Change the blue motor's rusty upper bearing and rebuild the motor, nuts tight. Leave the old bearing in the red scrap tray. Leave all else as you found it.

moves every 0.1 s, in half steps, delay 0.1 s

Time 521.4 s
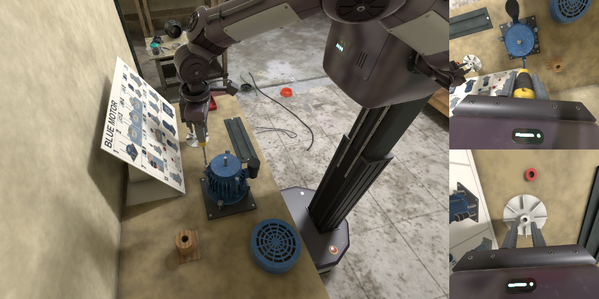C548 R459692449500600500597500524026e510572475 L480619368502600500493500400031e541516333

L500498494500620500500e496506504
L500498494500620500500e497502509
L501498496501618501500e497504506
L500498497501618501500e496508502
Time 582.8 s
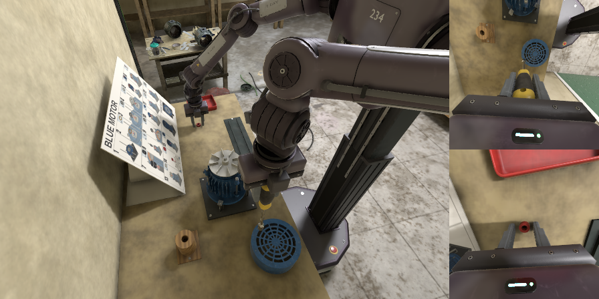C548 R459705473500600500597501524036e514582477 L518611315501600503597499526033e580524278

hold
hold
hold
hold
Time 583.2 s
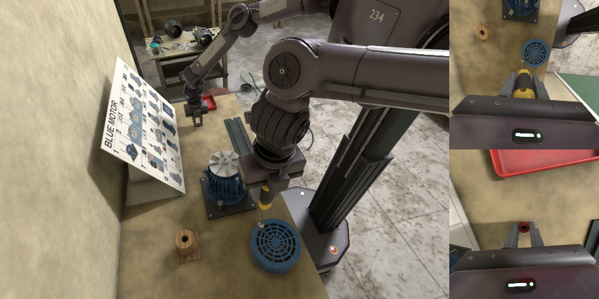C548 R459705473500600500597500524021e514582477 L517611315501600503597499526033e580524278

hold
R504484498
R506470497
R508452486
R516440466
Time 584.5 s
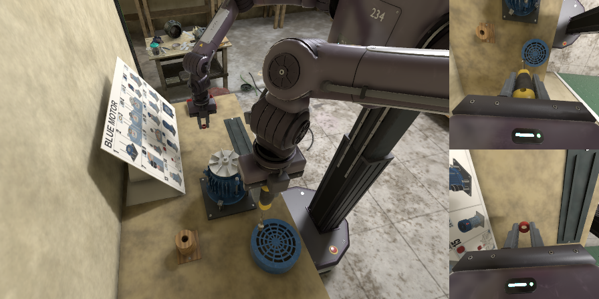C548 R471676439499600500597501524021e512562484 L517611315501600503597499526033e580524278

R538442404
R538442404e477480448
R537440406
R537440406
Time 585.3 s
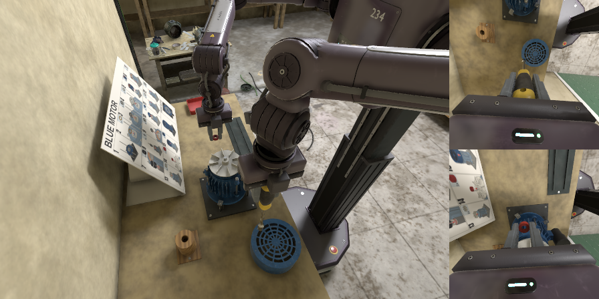C548 R487649394499600500597501524021e504554463 L517611315501600503597499526033e580524278

R536478410e500470407
R530492421
R523504447
R513508471
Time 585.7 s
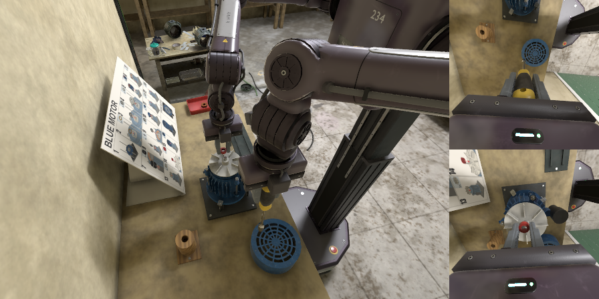C548 R494645374499600500597500524021e504547444 L518611314501600503597499526033e580524278

R505504491
R503500500
hold
hold
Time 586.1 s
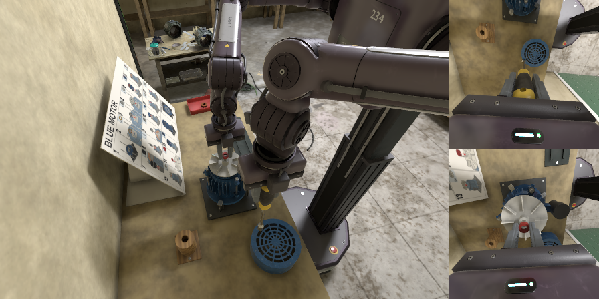C548 R495646372499600500597501524021e504549440 L517611315501600503597499526033e580524278

hold
hold
R502500504
R500500508
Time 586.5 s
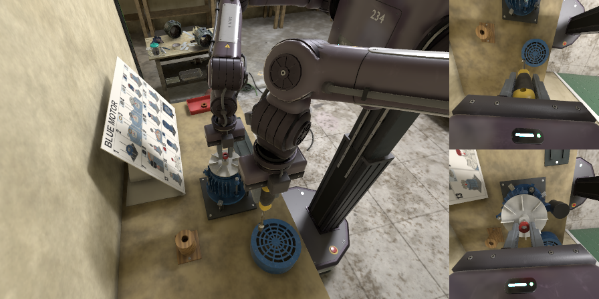C548 R495646372499600500597501524021e504549440 L518612315501600503597499526033e580524278

hold
hold
hold
hold
R501504501
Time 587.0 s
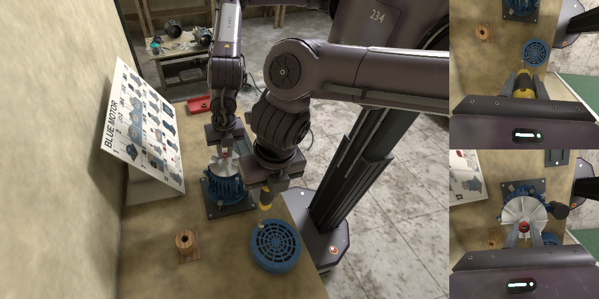C548 R495647372499600500597501524021e504549440 L518611315501600503597499526033e580524278

R503508503
R503510503
R502508504
R502504504
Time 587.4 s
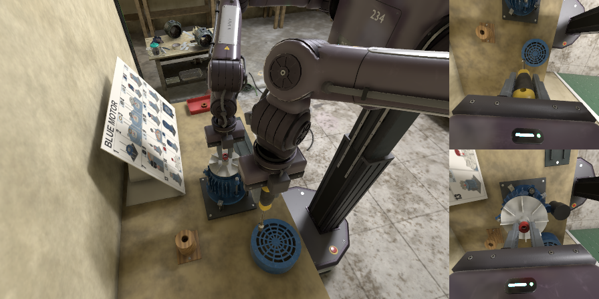C548 R495648372499600500597500524021e504550440 L518611315501600503597499526033e580524278

hold
hold
R501504501
R503508503
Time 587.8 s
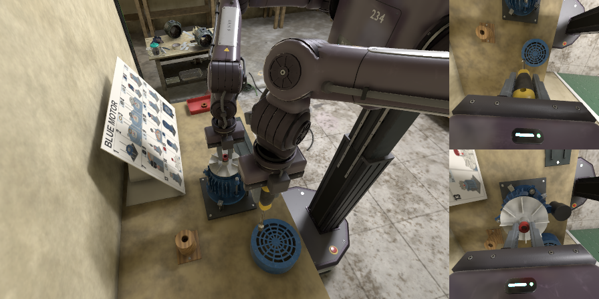C548 R495649372499600500597501524021e504550440 L518611315501600503597499526033e580524278

R502510504
R502510504
R503510503
R503514503
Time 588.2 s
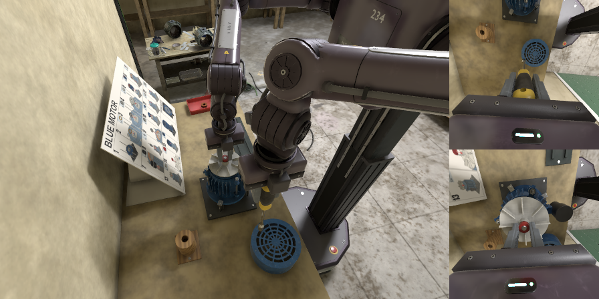C548 R495651372499600500597501524021e504551440 L518611315501600503597499526033e580524278

hold
R502514504
hold
hold
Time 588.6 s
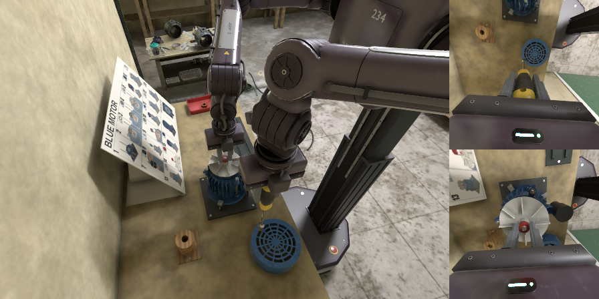C548 R495651372499600500597501524021e504552439 L518611315501600503597499526033e580524278

R500500503
hold
hold
hold
R503498503500500500500
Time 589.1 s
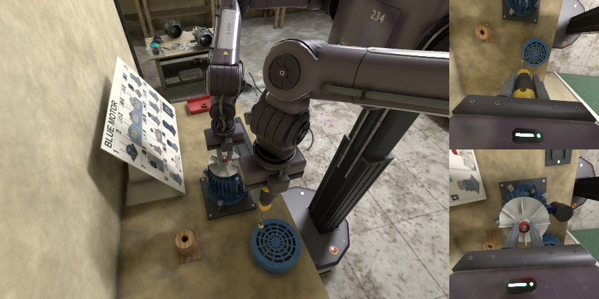C548 R495651372500600500597500524021e504552439 L517612315501600503597499526033e580524278

hold
hold
hold
R502498504499500501515
L502496510503500503500
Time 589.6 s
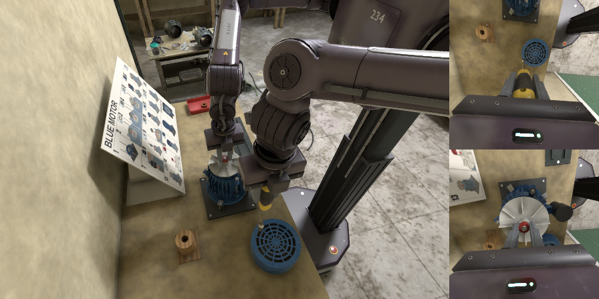C548 R495651372500600500597500524021e504552439 L517611315501600503597499526033e580524278

R503498503500500500500 L501494523507500504500
R503494503 L498494540513500504500
R503486503499500501532 L496494554520500505500
R504464507493500499500 L493492568527500506500
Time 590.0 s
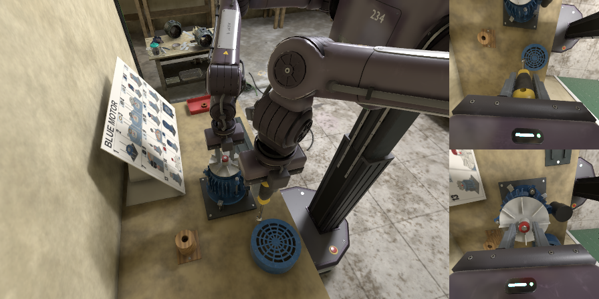C548 R495650372500600500597500524036e504551440 L517611319498600508597499526033e581525277

R509442514484500496500 L494492579529500508500
R518430528467498491500e499472612 L492494581529500508500
R528424540450498486500e513484664 L492496581529502508500
R532422547440500485500e538510684 L492498581529502508500
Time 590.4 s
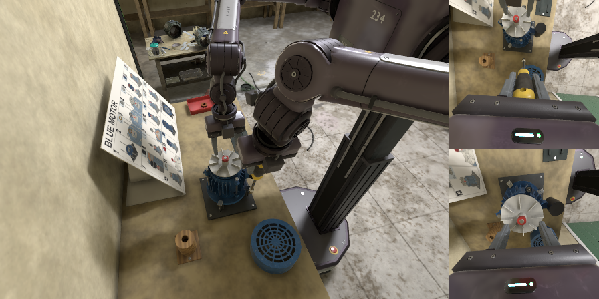C548 R496642373502600491597500524058e503547454 L515610332494596526597499525033e582530275

R532424547437500485500e560524678 L494502579529500508500e496522496
R531430540443498485500 L492504578529500508500e490524496
R526438533452498487500 L492508578530500509500e486526498
R519456524464498491500 L492518578530500509500
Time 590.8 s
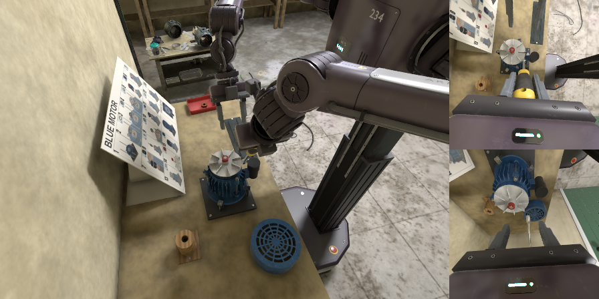C548 R502625383512586450597500524058e515550492 L513610350489588546597499525033e581535274

R513472512477498495500 L489526578530500509500
R508490500489500495500 L489536572524500506500
R505506491 L489542561514500505500
R506522479 L493540545507500504500
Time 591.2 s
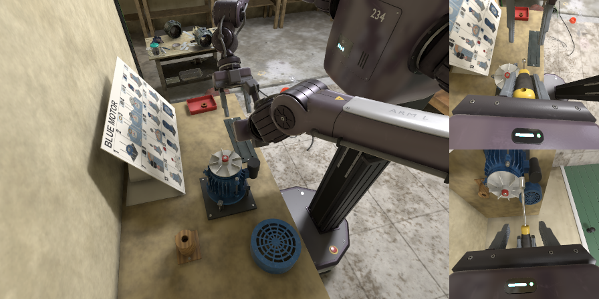C548 R506617388517571432597500525058e524552503 L511616369484574565597500524033e576542274

R512534467 L497530530
R516540460 L499516516
R514540459
R512532467
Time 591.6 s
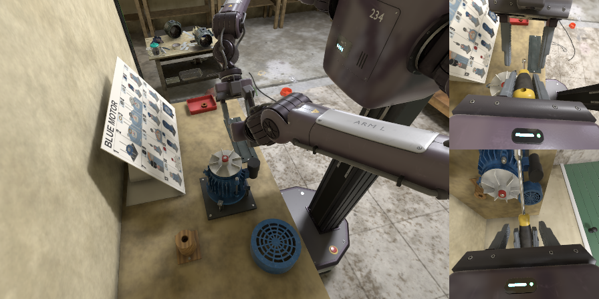C548 R507623382518571432597499525058e520555498 L509623376483572567597500524033e570547277

R509522479499500501460
R505510489499500501460
R504502498500500500460
R501498501
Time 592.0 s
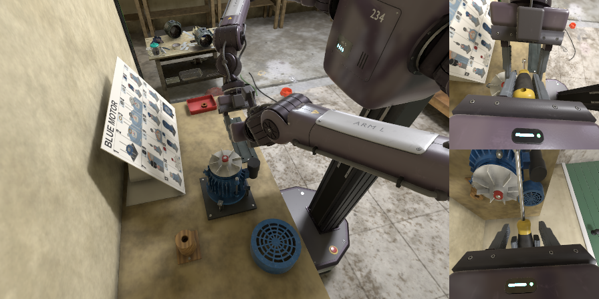C548 R509629376518571431597500525058e517559494 L509623376483572567597500524033e569547277

R503498500500500500460
R503498500500500500472
hold
hold
hold
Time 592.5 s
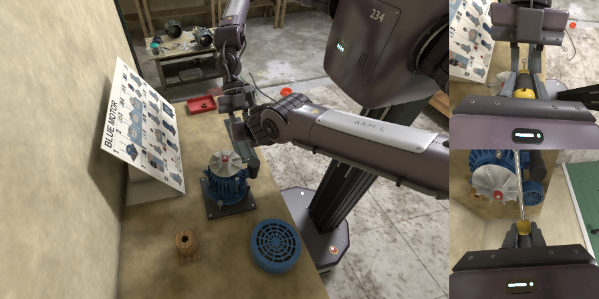C548 R509629376518571432597500525026e517559494 L509623376483572567597501524033e569547277

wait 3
R501498499 L504500498
R503498497
hold
L503500500
Le494492503
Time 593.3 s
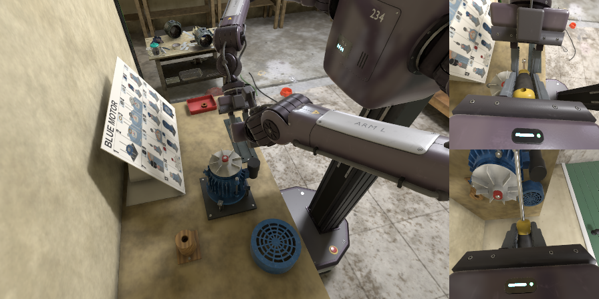C548 R509629375518571432597500525026e516559493 L509623376483572567597501524033e570547277

hold
hold
L503500500500500500527
hold
hold
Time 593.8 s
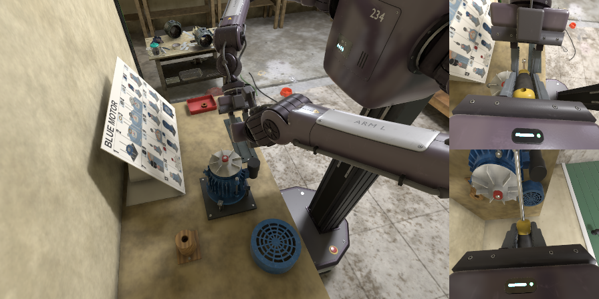C548 R509629375518571432597500525026e516559493 L509623376483572567597501524033e570545277

hold
hold
hold
hold
L504492496
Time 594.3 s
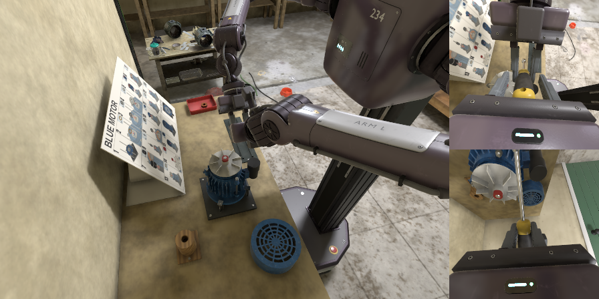C548 R509629375518571431597500525026e516559493 L509623376483572567597500524060e570546277

L507482487
L510464469
L514448450500500500510
R502504507502496504500 L518450426490500496500
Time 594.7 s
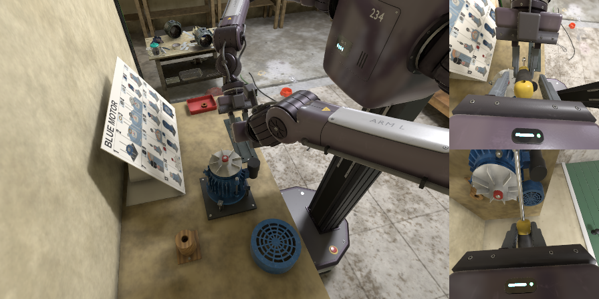C548 R509629375518571431597500525026e516559493 L510618371483572567597501524060e574544275

R499510518502492510500 L520464403474500492500
R491522538503486517500 L519482386460500490500e524458501
R486536561508478524500 L518498376450500486500e503450511
R481550584509468531500 L516504372444498483500e489448517
